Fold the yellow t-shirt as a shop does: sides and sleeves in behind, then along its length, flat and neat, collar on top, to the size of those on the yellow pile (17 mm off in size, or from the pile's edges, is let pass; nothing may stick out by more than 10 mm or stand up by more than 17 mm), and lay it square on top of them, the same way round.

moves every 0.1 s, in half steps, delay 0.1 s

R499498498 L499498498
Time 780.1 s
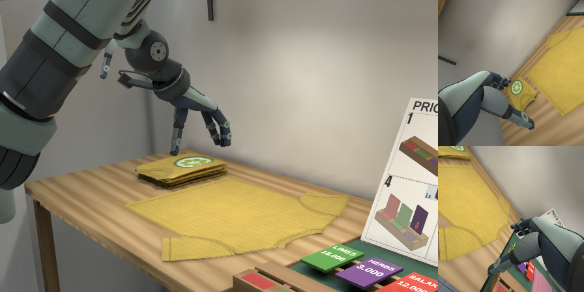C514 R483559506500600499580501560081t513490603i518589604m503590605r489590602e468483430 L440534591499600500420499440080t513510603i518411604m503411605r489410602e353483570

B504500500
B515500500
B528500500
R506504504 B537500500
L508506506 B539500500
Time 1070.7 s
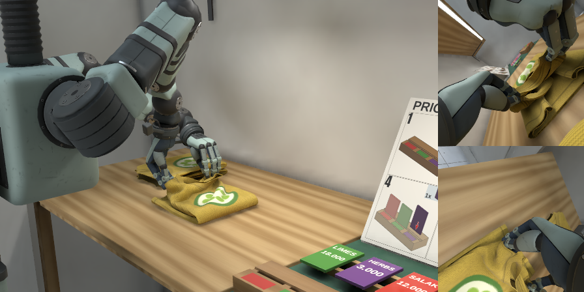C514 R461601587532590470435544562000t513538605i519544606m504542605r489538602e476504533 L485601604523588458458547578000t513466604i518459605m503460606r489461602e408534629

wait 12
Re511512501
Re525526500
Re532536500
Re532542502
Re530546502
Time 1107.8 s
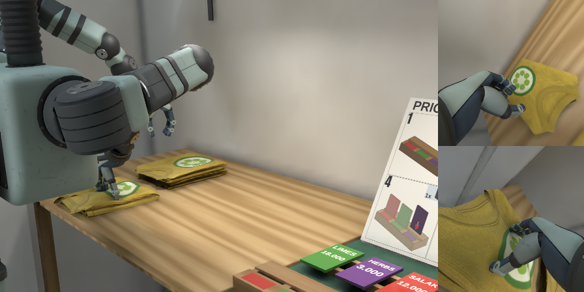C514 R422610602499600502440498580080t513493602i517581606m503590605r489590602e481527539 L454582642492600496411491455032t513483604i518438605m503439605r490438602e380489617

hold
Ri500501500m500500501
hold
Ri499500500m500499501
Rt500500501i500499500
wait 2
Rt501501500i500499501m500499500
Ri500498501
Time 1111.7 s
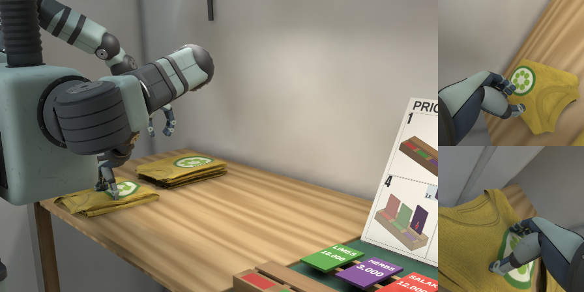C514 R422610602500600502440498580080t513493603i517581606m503590605r489590602e481527539 L454582642492600496411491455032t513483604i518438605m503439605r490438602e380489617

hold
hold
Rt501500500
Ri500499500m501500500
hold
Ri501500500
hold
hold
Rm500499500
Ri500499500
hold
Rm499500500
Ri499500500
Ri499499500
hold
hold
hold
Ri500498501
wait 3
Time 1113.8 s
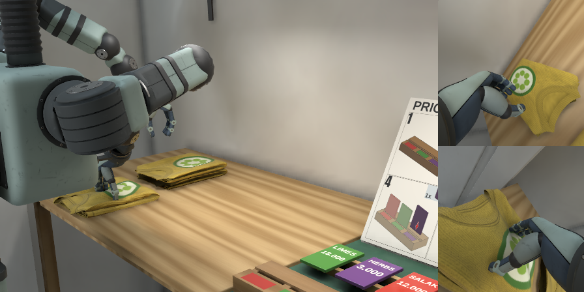C514 R422610602499600502440498580079t514493603i517580606m503590605r489590602e481527539 L454582642492600496411491455032t513483604i518438605m503439605r490438602e380489617

R501502497498500501500
Ri500499500
R499502498
R493502504i501500500m501500500
R487502513i501501500
R484502516
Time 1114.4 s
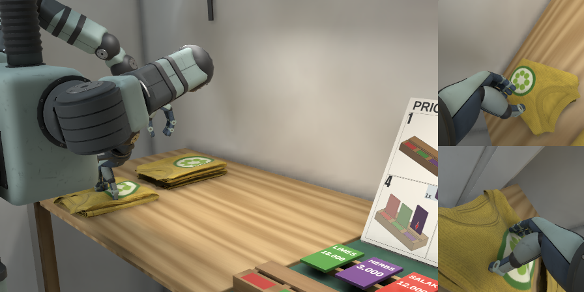C514 R421610603499600501440498580079t514493603i517579606m503589605r489590602e480528540 L454582642492600496411491455032t513483604i518438605m503439605r490438602e380489617

R484502514t500501500i500502499
R485502511
R487502511i500502499m500501500
R490502508t499500500e488514508
R492502507e492520507
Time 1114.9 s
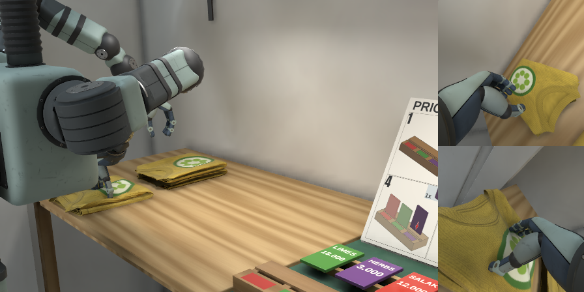C514 R418610607499600501440499580079t514493603i518581606m504589605r489590602e476529542 L454582642492600496411491455032t513483604i518438605m503439605r490438602e380489617

R492502507i499500500e495518504
R493502504m499500500e495516504
R494502502i499499501
R496502501i500499501
hold
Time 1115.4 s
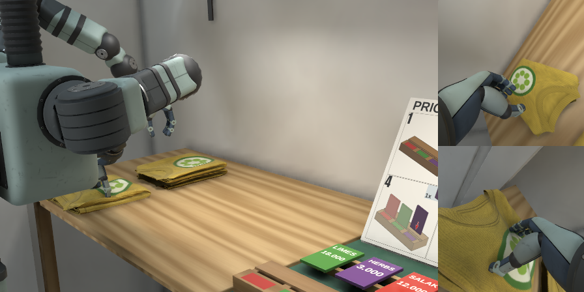C514 R416610609499600501440499580080t513493602i517581606m503590605r489590602e475532543 L454582642492600496411491455032t513483604i518438605m503439605r490438602e380489617

hold
R503502495
R504502492i501501499
R505502490i501501499m501501500
R505502490i501501499
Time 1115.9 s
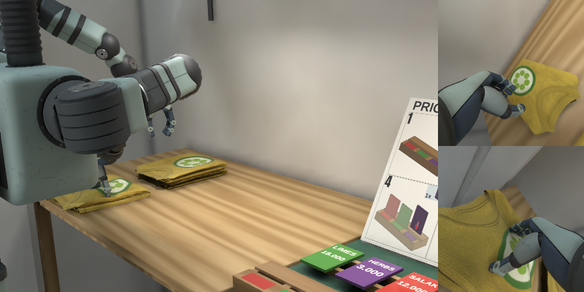C514 R416610609499600501440498580080t513493602i517581606m503590605r489590602e475532543 L454582642492600496411491455032t513483604i518438605m503439605r490438602e380489617

hold
R504500494i500499501m500499501
R503494495i500497501
R501488496m500498501
R501484496t500499500i500496500m500498500
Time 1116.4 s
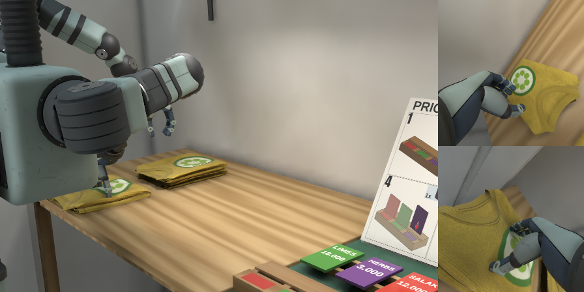C514 R417609608499600501440499580081t513493603i518583606m504591605r489590602e476531542 L454582642492600496411491455032t513483604i518438605m503439605r490438602e380489617

R499480496t500497501i500497501
R499476496t499496501i500505500
R499476498i500508499
Ri500508498
Ri500505499
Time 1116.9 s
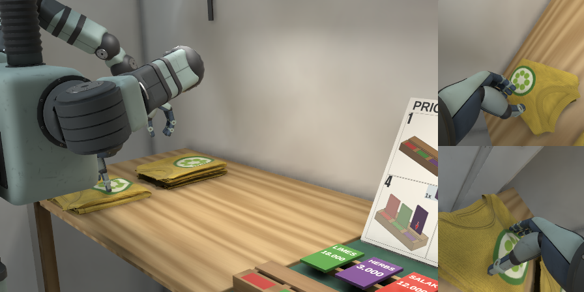C514 R417604608499600501440499580081t513489603i518584606m504589606r489590602e476528542 L454582642492600496411491455032t513483604i518438605m503439605r490438602e380489617

R499498498
hold
R501496496t500506502i500497501m500498500r500498500
R503492495500506500500t500510501i500493501m500495500r500495500
R507488496500512500500t500513501i500490501m500492500r500491500
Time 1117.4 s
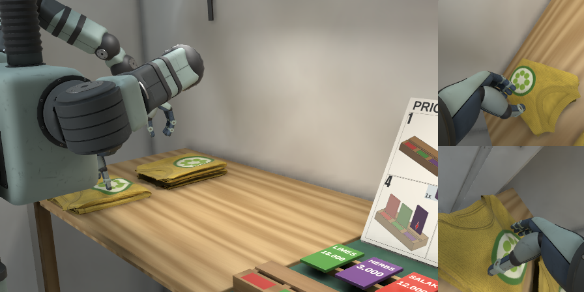C514 R417604608499600501440499580081t512490603i518588604m504589606r489590602e476527542 L454582642492600496411491455032t513483604i518438605m503439605r490438602e380489617

R511486496500514500500t500512500i500489500m500490500r500490500
R513484494499516503500t500510500i500490500m500489500r500489500
R515484493499520503500t500510500i500489500m500489500r500489500
R515484493498522501500t500511500i500489500m500488500r500489500
R517484494498524501500t500507500i500489500m500488500r500489500
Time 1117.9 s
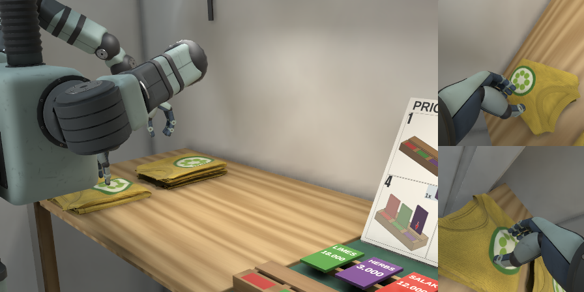C514 R420600607498600500452499588054t512507605i518572606m504575606r489575602e478525540 L454582642492600496411491455032t513483604i518438605m503439605r490438602e380489617

R518486492499526503500i500496500m500493500r500493500e509498495
R520488491497526503500t500503500i500496500m500495500r500495500e509500495
R521490493497528503500t500503500m500496500r500496500e505498496
R523488494499530503500t500500499m500499500e503494497
R523490492497532503500t501507499i500495499m500497499e503494497
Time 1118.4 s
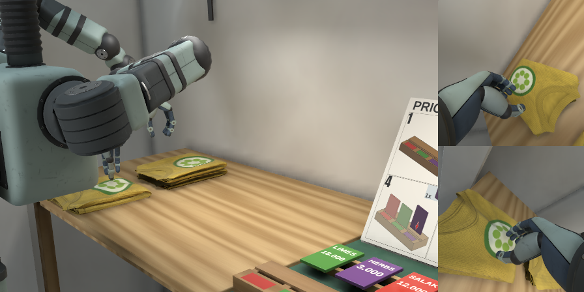C514 R425597606496600498475501597035t512515605i518562606m504563606r489564602e480523539 L454582642492600496411491455032t513483604i518438605m503439605r490438602e380490617

R524492490497532503500t500501500i500499500m500499500e500496500
R525492492497530503500
R525492494497530503500i500502500
R523494494497532503500
R523494492497530503500
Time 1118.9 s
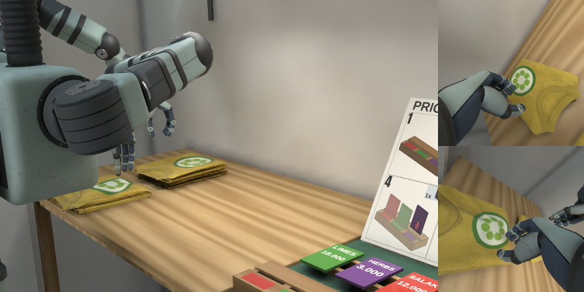C514 R432595605492600497504503600031t513518605i518560605m504561606r489562602e481521538 L454582642492600496411491455032t513483604i518438605m503439605r490438602e380489617

R523494492497528503500
R523496492499528503500
R521498493499526504500
R517498494499522504500
R513498496499518503500
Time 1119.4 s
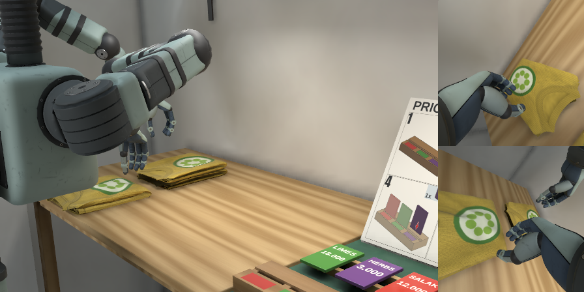C514 R438594604488599498531506595031t513517605i518561605m504561606r489562602e480520538 L454582642492600496411491455032t513483604i518438605m503439605r490438602e380489617

R507498496
hold
R501498497500500500500
R499498498
hold
L498504494
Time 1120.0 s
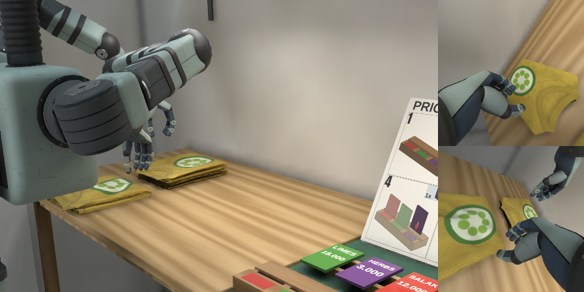C514 R440594603486599498539507592031t513517605i518561605m504561606r489562602e480520538 L454582642492600496411491455032t513483604i518438605m503439605r490438602e380489617

L493514492499504503500e509502501
L485528488497506503500e516498497
L475538483495508504500e525494494
L466544480493510504500e530490490
L456546477493510504500e538490487
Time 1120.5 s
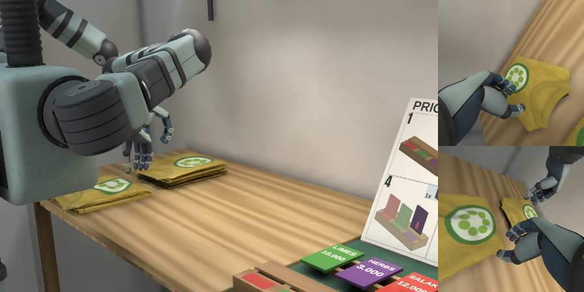C514 R440594603486599498538507592031t513517605i518561605m504561606r489562602e480520538 L451587640490599494410488459032t513483604i518438605m503439605r490438602e383489616

L447544476491510503500e541490484
L442534477491508503500e542490481
L441520482492504501500e542490480
L442506484493502498500e541490478
L447494486494500496500e541492478
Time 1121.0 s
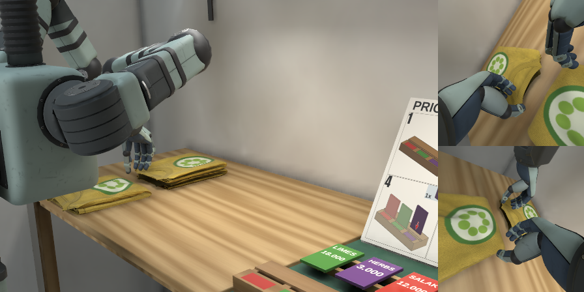C514 R440594603486599498538507592031t513517605i518561605m504561606r489562602e480520538 L436598635487598486407483466032t513483604i518438605m503439605r490438602e393485611

L456486489498498494500e537494479
L466480493500498494500e530496482
L475478494500498494500e525498485
L482480496e520498489
L490488497499498498500e511500496
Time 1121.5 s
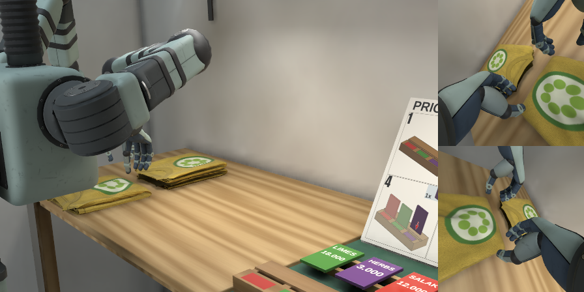C514 R440594603486599498538507592031t513517605i518561605m504561606r489562602e480520538 L425594633492598484407487465032t513483604i518438605m503439605r490438602e402483605

Le504502501
L499498498
hold
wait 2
R503500495500502500500 L503498497 B500500501
R506500492 L508498493502502499500 B500501504
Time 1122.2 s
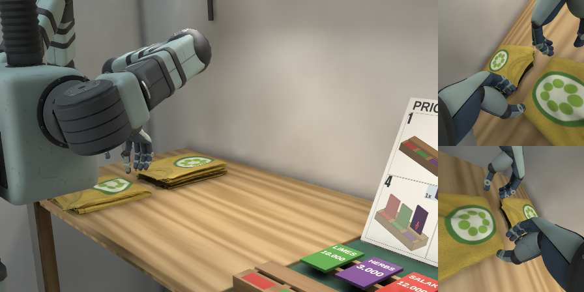C514 R440594603486599498539507592031t513517605i518561605m504561606r489562602e480520538 L424593633493598484407488464032t513483604i518438605m503439605r490438602e403483604

R511498490500502500500 L514498491502504499500 B501502507
R514498487500504500500 L518498490500504500500 B501502510
R518498485500506500500e516508492 L523498488500504500500 B501502513
R521498482500506500500e520506489 L528498484500506500500 B501503516
R522500478500506500500 L532498481500508500500 B502503518
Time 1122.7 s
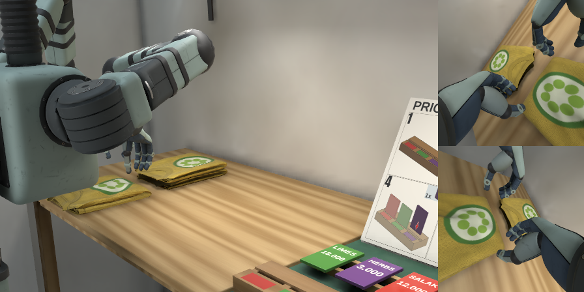C514 R440594603486599498539507592031t513517605i518561605m504561606r489562602e482520540 L425592633493599484407488464032t513483604i518438605m503439605r490438602e403483603

R526498478500508500500 L534500482500508500500 B502504519
R528498478500510500500 L536500481500508500500 B502504521
R530500475500510500500 L537498479500508500500 B502504522
R529500473500508500500 L539498478500508500500 B502504522
R531498473500508500500 L541498478500510500500 B502504522
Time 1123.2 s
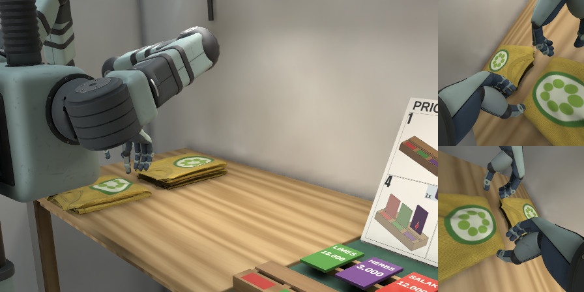C514 R440594603486599498539507592031t513517605i518561605m504561606r489562602e484519545 L424593633493598484408488464032t513483604i518438605m503439605r490438602e401483603

R530498475500508500500 L540498480500510500500 B502504522
R528498478499508498500 L536498481502508499500 B502504522
R526498478499508498500 L536498481502508499500 B502504520
R523498480500508500500 L532498481500506500500 B501504518
R523498480502506499500e520506489 L528498484500506500500 B501503516
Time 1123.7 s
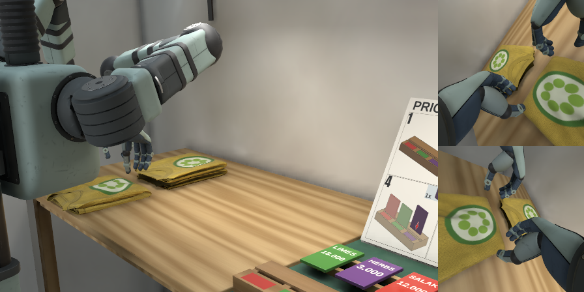C514 R439594603486599498539507592031t513517605i518561605m504561606r489562602e486518551 L424593633493599485407488464032t513483604i518438605m503439605r490438602e399483601

R520498483502506499500 L525498485500506500500 B501503514
R514500487 L521498487500504500500 B501502512
R511500490500502500500 L514500491500504500500 B501502509
R508498491500502500500 L509498495 B501501506
L505498496
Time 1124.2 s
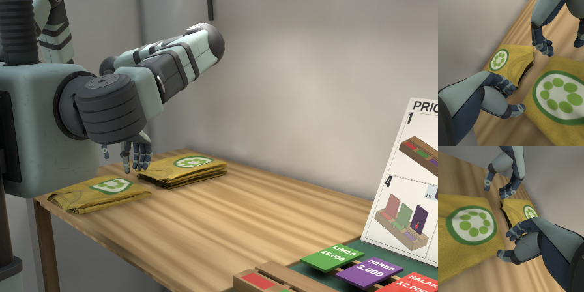C514 R439594604486599499538507592031t513517605i518561605m504561606r489562602e487518554 L423593633493598484408487464032t513483604i518438605m503439605r490438602e397484601

hold
L501498496
hold
hold
hold
R500502500500502500500 L501504497i500499500m500499500r500501500
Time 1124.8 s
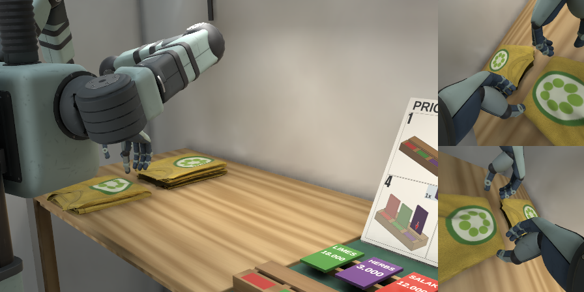C514 R439594603487599498538507592031t513517605i518561605m504561606r489562602e487518554 L424592633493598484408488464032t513483604i518438605m503439605r490438602e397484601

R503508503500504500500e494494502 L501508497t500495499i500502500m500501500
R504512505498506501500e491492503 L501512497t500499500i499500500
R504512507498506501500e491494503 L501512497t500497500i500501500m500501500
R505514509498508501500e491498505 L501514497t500501500
R503514509499508503500e489498506 L503516497t500501500
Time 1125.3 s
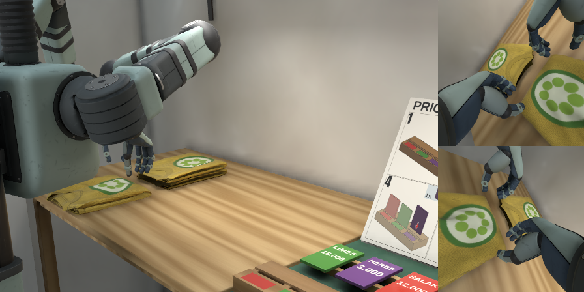C514 R440597605486599498542508590031t513517605i518561605m504561606r489562602e485516555 L424595633493598484408488464029t513481604i518439605m503439605r490439602e398485602

R503514509499508503500e489498506 L503518497
R506514511498508501500e489500506 L504518499
R506514511498508501500 L504516499
R503516509498508501500 L503516497
R504514507499508503500 L503516497
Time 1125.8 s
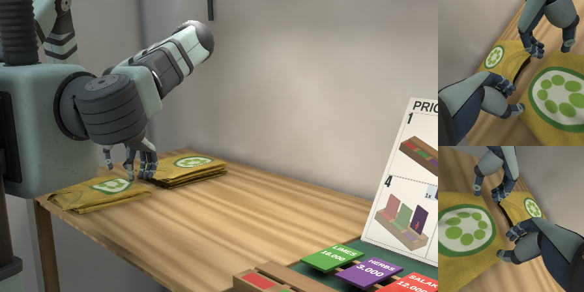C514 R441601609485599497549511586031t513517605i518561605m504561606r489562602e482516557 L425601633493598484408487464030t513482604i518439605m503439605r490439602e400489605

R504512507499506503500 L501514497
R504510505498506501500 L501512496
R503508503 L501510497
R501504502500502500500 L501504497
hold
